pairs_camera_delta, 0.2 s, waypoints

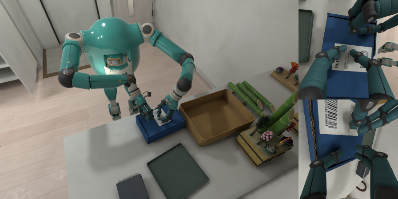R -7 106 950, 43 88 20, 47 -3 -88, 27, tips 0 -21 145, 12 23 146, -12 23 146. L 64 97 957, -48 73 49, -51 -68 52, 14, tips 0 12 146, 12 -11 146, -12 -27 150. Base. Camera 897, 1 -65 -76

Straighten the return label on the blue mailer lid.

R: position x=+0 y=+4 z=+2 rotation rx=+0.1 ry=+0.0 rz=+0.1 grip=+8 thumb thumb_x=+0 thumb_y=-8 thumb_z=+2 index index_x=+0 index_y=+0 index_z=+0 middle middle_x=+0 middle_y=+0 middle_z=+0 | L: position x=-30 y=-32 z=+45 rotation rx=+1.5 ry=+0.3 rz=+0.9 grip=-8 thumb thumb_x=+0 thumb_y=+0 thumb_z=+0 index index_x=+0 index_y=+0 index_z=+0 middle middle_x=+0 middle_y=+11 middle_z=-1 | base forward=+0 left=+0 turn_left=+0.0
